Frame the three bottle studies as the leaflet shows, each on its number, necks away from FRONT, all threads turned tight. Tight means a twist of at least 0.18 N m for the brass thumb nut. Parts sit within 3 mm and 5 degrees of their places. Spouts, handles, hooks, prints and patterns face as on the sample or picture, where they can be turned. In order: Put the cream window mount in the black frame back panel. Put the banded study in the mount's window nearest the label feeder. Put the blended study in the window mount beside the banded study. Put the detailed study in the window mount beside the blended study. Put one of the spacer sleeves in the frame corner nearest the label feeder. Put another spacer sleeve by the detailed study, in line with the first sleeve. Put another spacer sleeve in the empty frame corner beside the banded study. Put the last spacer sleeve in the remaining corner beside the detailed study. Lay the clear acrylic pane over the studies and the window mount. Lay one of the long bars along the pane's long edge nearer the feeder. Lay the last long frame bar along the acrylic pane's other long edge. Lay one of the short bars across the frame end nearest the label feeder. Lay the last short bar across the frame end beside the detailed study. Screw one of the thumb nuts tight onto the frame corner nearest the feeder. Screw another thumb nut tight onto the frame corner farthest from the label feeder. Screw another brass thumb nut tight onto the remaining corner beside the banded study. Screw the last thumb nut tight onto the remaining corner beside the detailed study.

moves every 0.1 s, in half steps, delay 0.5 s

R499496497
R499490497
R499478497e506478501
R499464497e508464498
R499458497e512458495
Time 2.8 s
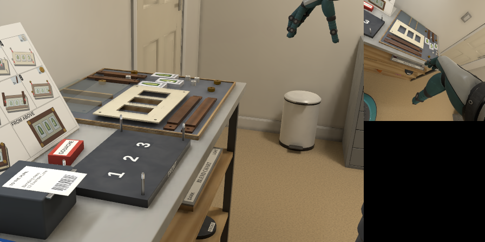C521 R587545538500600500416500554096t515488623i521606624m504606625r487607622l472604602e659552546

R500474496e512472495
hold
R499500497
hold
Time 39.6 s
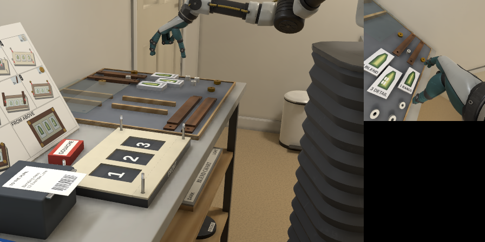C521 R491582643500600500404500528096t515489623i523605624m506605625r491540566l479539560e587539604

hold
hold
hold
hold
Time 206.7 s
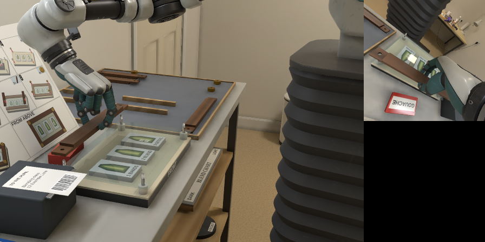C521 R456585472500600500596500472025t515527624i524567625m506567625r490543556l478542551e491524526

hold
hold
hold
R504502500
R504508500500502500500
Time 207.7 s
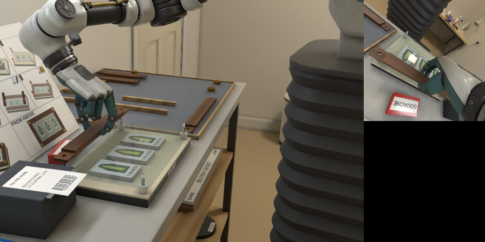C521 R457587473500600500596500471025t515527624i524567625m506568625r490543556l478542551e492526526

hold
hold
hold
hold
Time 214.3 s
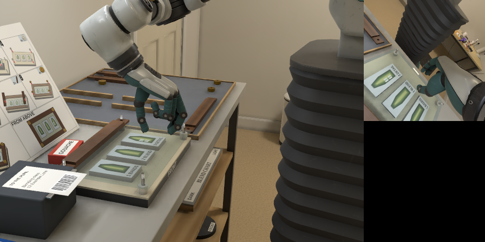C521 R490582464499600500600501505038t515520625i524573625m506574625r490540566l479539560e494526532

B436497434
B439497436
B446497444
B456497454
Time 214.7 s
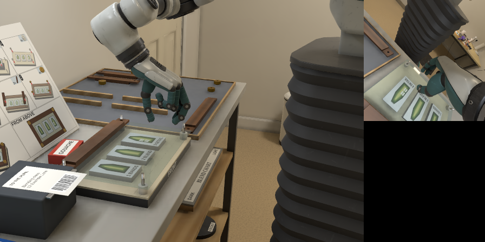C521 R495582490499600501600501494038t515520625i524573625m506574625r490540566l479539560e505523559

B469498468
B486499484
hold
hold
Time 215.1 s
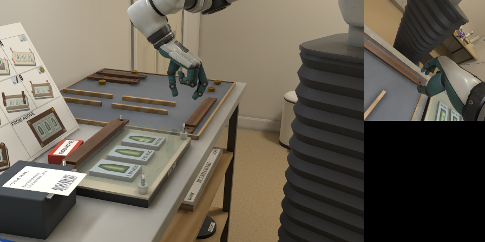C521 R511581537499600500597501475038t515520625i524573625m506574625r490540566l479539560e531525597

hold
hold
hold
hold
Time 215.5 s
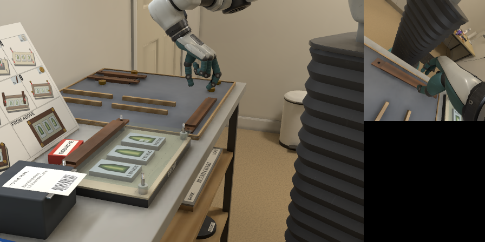C521 R515582546499600500596501471038t515520625i524573625m506574626r490540566l479539560e541527608

hold
hold
hold
hold
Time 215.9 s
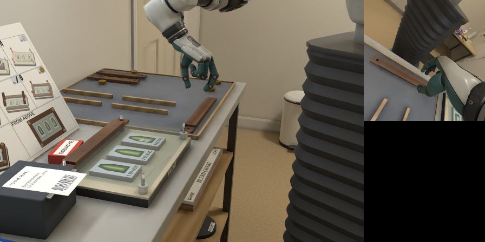C521 R514582545499600501596501471038t515520625i524573625m506574626r490540566l479539560e540525608

hold
hold
hold
hold
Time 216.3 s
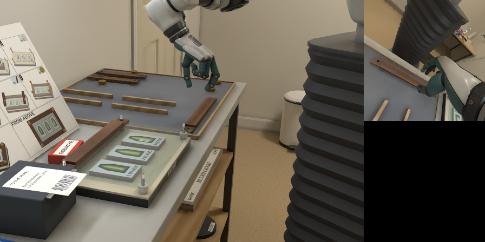C521 R515582545499600500596501471038t515520625i524573625m506574625r490540566l479539560e541525608

R505514503
R510534506
R515554511
R515562511501500498500
R509560508
R506552501
R501538498
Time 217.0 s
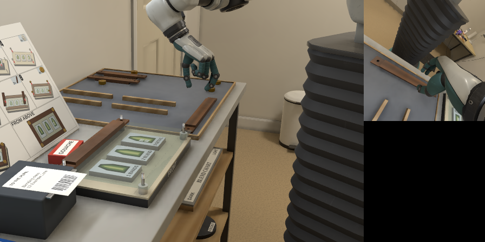C521 R515584546499600500596501471038t515520625i524573625m506574625r490540566l479539560e542527609

R502528497
R501514498
hold
hold
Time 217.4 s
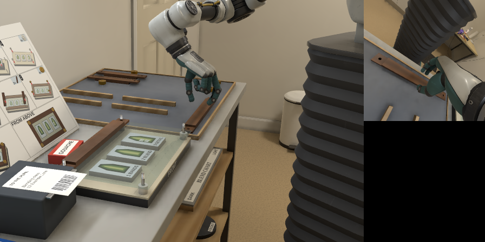C521 R517596548500600500596500471038t515520625i524573625m506574625r490540566l479539560e547537606

hold
hold
hold
hold
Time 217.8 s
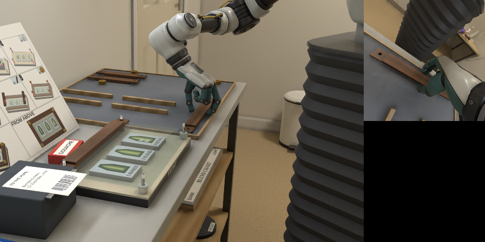C521 R517601548500600501596500471038t515520625i524573625m506573625r490540566l479539560e549541604

hold
hold
R498496499
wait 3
Rt500506500i500495500m500495500
hold
Rt500506500i500495500m500495500
Rt500505500i500495500m500495500
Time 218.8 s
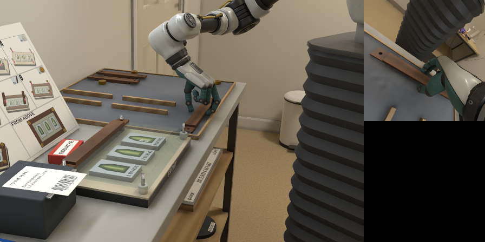C521 R517601548500600501596500471038t515520625i524573625m506573625r490540566l479539560e549541604

Rt500501500i500499500m500499500
Rt500507498i499497499m500497498r500500499l500500499
Rt501514496i499495498m500495497r500500497l500500497
Rt502519494i499492498m500492497l501500497
Rt502517495r500500497
Ri499491498m500491497r500500497l501501497
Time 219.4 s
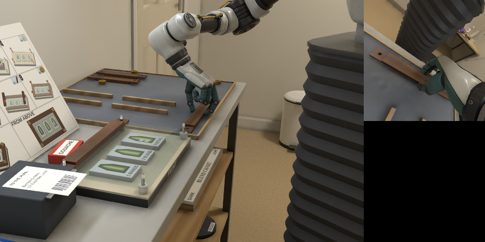C521 R517601548500600501596500471028t515525625i524568626m506568626r490540566l479539560e549541604

Rr500500497
Rr500500497l500500498
Rr500500497l500500498
hold
R501488498
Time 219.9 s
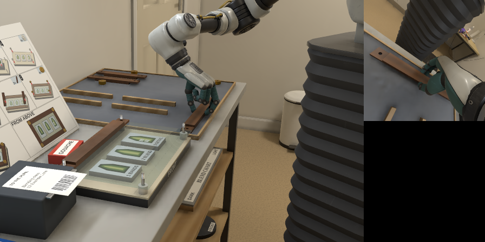C521 R517601548500600501596500471025t515528624i524568625m506568625r490540563l479539556e549541604

R501470498t501516495r499501498l500501499
R501446498
R503424499
R500416496500502500500r500501499l500501499
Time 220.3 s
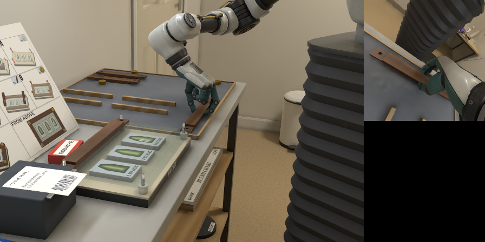C521 R517601548500600501596500471025t515528624i524568625m506568625r491540559l479540553e549541604

R496420486498506499500
R489442471498514499500
R480470451500526500500r500502499
R474490438500534500500
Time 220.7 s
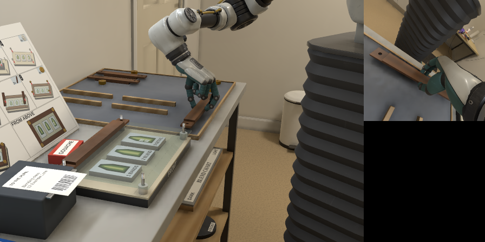C521 R517594548500600501596500471025t515528624i524568625m506568625r490540557l479541552e545532608

R472498433500536500500
R474498441500532500500
R481498454502526501500
R489498471501516503500
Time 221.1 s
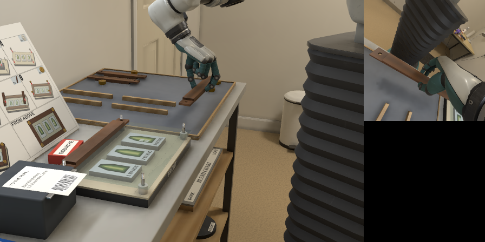C521 R515581544500600500594500465025t515528624i524568625m506568625r490541556l478542551e540524609

R496498486
hold
hold
hold
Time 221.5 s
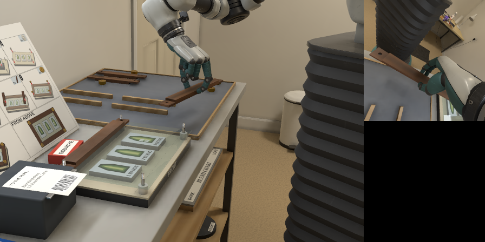C521 R510581532500600500583500445025t515528624i524568625m506568625r490543556l478542551e541537599

hold
hold
R503496499
hold
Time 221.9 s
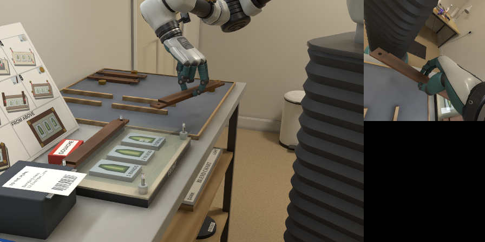C521 R509581530499600501580501441025t515528624i524568625m506568625r490543556l478542551e541539598

hold
B502500504
B510500515
B521501531
B533501547
B541502559
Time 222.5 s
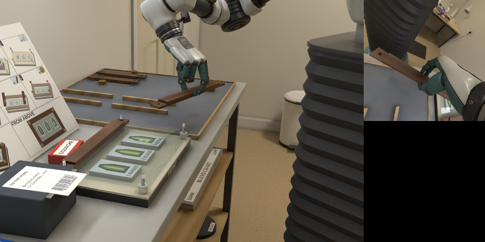C521 R509581530499600501581501441025t515528624i524568625m506568625r490543556l478542551e541538598

B545502566
B546503568
B544503564
B539502557
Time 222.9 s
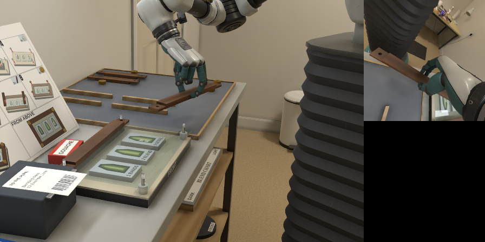C521 R503580512499600500586501449025t515528624i524568625m506568625r490543556l478542551e531539585

B530501545
B519501530
hold
hold
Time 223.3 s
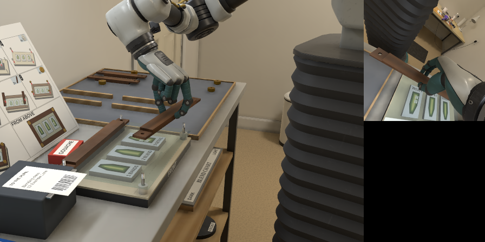C521 R495581478500600501593501464025t515528624i524568625m506568625r490543556l478542551e509539553

hold
hold
hold
hold
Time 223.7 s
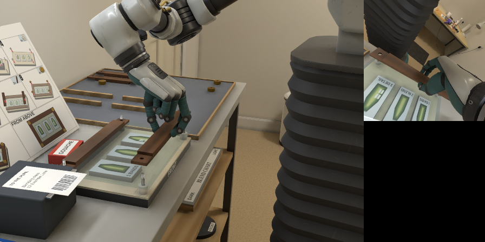C521 R494581459499600501596501473025t515528624i524568625m506568625r490543556l478542551e501538536

hold
hold
hold
hold
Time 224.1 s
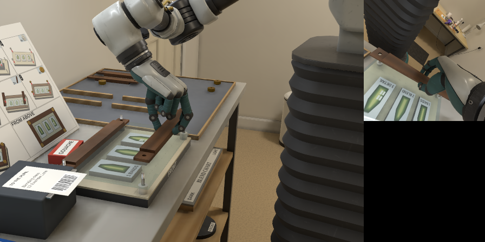C521 R495581461499600500596501472025t515528624i524568625m506568625r490543556l478542551e502538536

hold
hold
hold
hold
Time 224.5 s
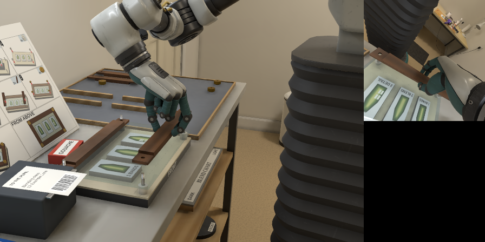C521 R494581460499600500596501472025t515528624i524568625m506568625r490543556l478542551e501538535

hold
R502508501501500498500
R502520504502502497500
R502526504
R503522502
hold
R503502499
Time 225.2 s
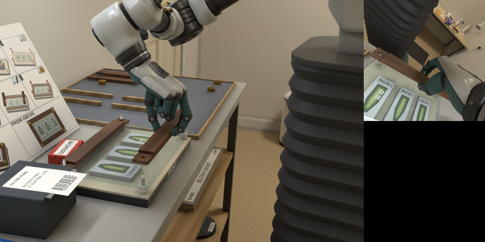C521 R494582461500600501596500472025t515528624i524568625m506568625r490543556l478542551e502539535

hold
hold
hold
hold
